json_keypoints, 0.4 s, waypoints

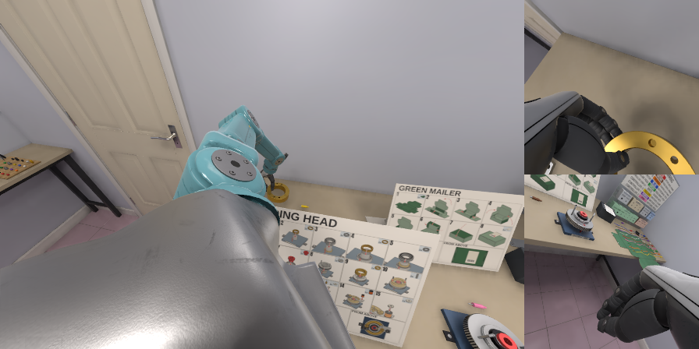R 331 -350 164, 4 6 -100, 98 18 5, 0, tips 16 43 124, 23 53 125, 6 50 125. L 244 681 69, 27 -24 -93, 69 -62 37, 16, tips 16 -33 124, 23 -63 125, 6 -64 125. Base. Head 75 41. Camera 50 82 714, 19 73 -66, 97 -25 0
{"right": {"points": [326.1, -357.2, 283.7, 320.9, -351.5, 163.5, 340.6, -347.9, 164.5], "thumb": [15.7, 43.1, 124.2], "index": [23.5, 52.7, 125.3], "middle": [5.7, 50.0, 124.9]}, "left": {"points": [211.3, 710.5, 180.9, 256.6, 670.1, 75.9, 232.0, 692.3, 62.8], "thumb": [15.6, -32.6, 123.7], "index": [23.5, -62.8, 124.9], "middle": [6.4, -63.6, 124.9]}, "base": [0.0, 0.0, 0.000], "head": [1.317, 0.720]}

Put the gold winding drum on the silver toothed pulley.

{"right": {"points": [325.9, -357.4, 283.7, 320.7, -351.7, 163.5, 340.4, -348.2, 164.5], "thumb": [14.9, 45.7, 123.5], "index": [23.8, 50.8, 124.3], "middle": [6.1, 49.1, 124.0]}, "left": {"points": [210.1, 710.8, 205.6, 250.6, 674.4, 98.2, 236.6, 687.1, 90.5], "thumb": [17.5, -51.1, 117.3], "index": [22.3, -53.6, 122.2], "middle": [6.0, -54.7, 121.3]}, "head": [1.315, 0.719]}
